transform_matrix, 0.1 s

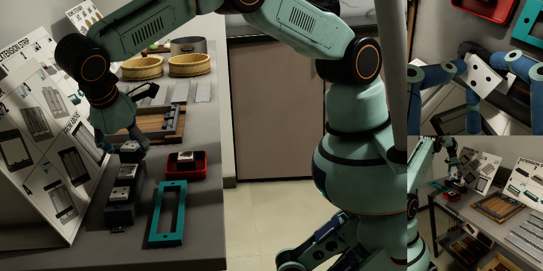R 473 231 106, -15 -49 -86, 18 84 -51, 35, tips 0 -19 144, 26 12 146, -26 11 146. Base. Camera 272 1210 510, 4 -93 -38, -100 -1 -9
matrix: -0.973 0.179 -0.146 0.473 0.229 0.839 -0.493 0.231 0.035 -0.513 -0.857 0.106; gripper: 0.035; thumb: 0.000 -0.019 0.144; index: 0.026 0.012 0.146; middle: -0.026 0.011 0.146
base: 0.000 0.000 0.000

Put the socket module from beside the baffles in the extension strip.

matrix: -0.998 0.023 -0.054 0.483 0.048 0.858 -0.512 0.272 0.035 -0.513 -0.857 0.102; gripper: 0.020; thumb: 0.000 -0.016 0.143; index: 0.010 0.006 0.141; middle: -0.010 0.005 0.140
